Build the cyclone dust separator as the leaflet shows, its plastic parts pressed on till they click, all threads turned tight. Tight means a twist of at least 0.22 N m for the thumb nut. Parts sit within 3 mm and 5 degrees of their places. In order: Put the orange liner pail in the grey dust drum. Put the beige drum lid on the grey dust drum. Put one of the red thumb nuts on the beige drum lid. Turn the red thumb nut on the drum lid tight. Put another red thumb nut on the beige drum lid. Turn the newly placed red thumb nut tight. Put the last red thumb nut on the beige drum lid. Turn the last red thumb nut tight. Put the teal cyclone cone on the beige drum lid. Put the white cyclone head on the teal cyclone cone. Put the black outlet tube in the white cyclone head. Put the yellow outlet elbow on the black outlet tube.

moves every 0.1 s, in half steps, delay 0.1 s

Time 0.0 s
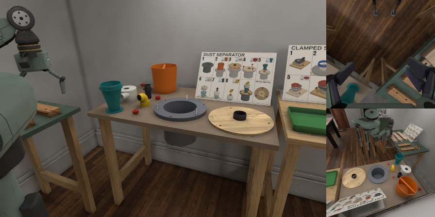C524 R391553412500600500403500476120e331536361

hold
R500496500
R500488500e500488500
R500476500e500476500
R500466500e500464500
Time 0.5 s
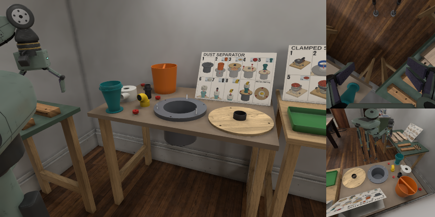C524 R391549412500600500403500476120e331533361

R500456500e502458501
R500450500e502456501
R500452500e502456501
R500458500e500458500
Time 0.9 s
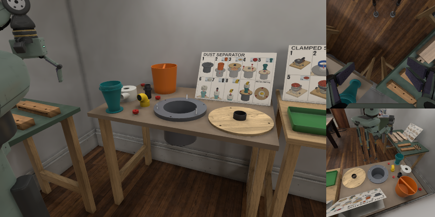C524 R391540412500600500403500476120e332523361

R500460500e500458500
R500458500e500458500
R500458500e500460500
R500458500e500460500
